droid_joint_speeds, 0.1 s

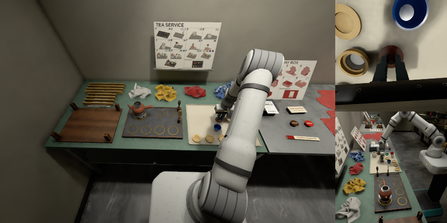R joints 22 53 98 0 29 -21, 575 -202 35, 0 0 -100, 1 100 0, 14. Torso joints 581. Base. Camera 0 152 806, 63 1 -78, 2 -100 0

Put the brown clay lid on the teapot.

[-0.05, -0.29, 0.15, 0.00, 0.13, 0.05, 0.93, 0.001, 0.000, 0.000, 0.00]
